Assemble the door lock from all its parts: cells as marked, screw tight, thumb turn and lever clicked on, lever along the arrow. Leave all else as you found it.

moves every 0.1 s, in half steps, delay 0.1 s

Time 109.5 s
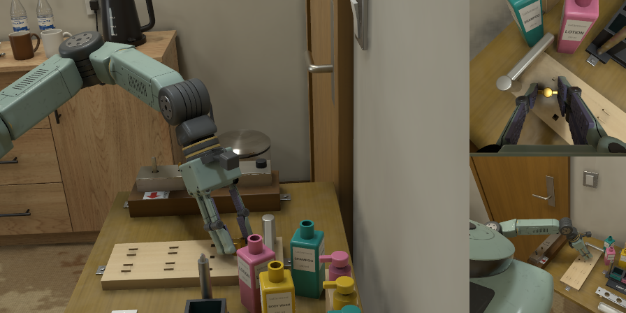C524 R494640473529587461420500440035e419584567

hold
hold
hold
hold
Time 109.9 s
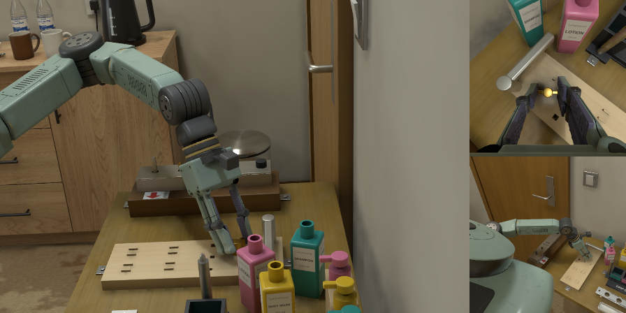C524 R494640473529587461420500440035e419584567

R500490500
R500472500
R500444500
R498426502
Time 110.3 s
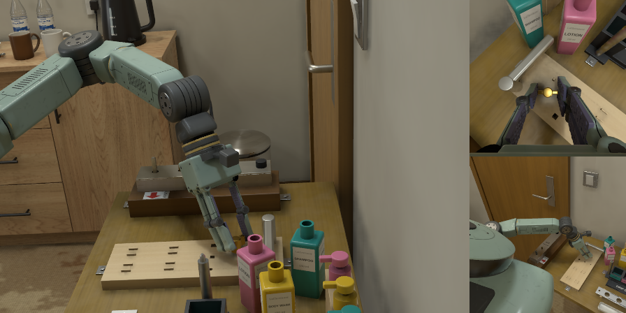C524 R494638473529587461420500440034e419583567

R495426511500496500500
R487436524500490500500
R474456548500480500500
R460474570500470500500
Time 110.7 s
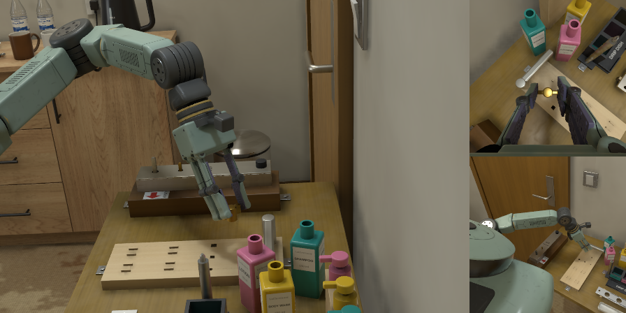C524 R492623475531587462422500437034e415576567

R456490582500464500500e414498537
R454498584500464500500e418520537
R454500584500464502500e413514531
R454500584500464502500e408500522
